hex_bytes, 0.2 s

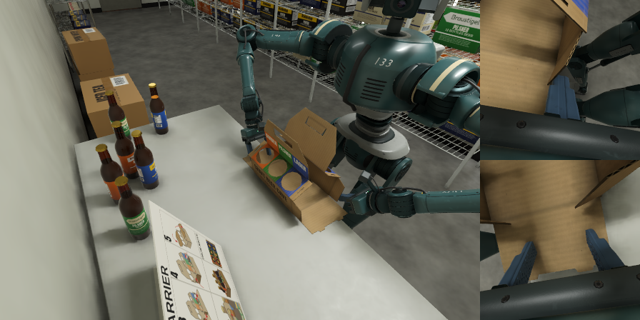R 90 690 832, 22 91 -36, -86 0 -51, 70. L 348 675 597, -39 64 66, 86 1 51, 0. Base. Camera 1507, 1 65 76, 100 -1 0

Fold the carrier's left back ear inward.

8008008008008008005BA862731873800800800FFF800800800
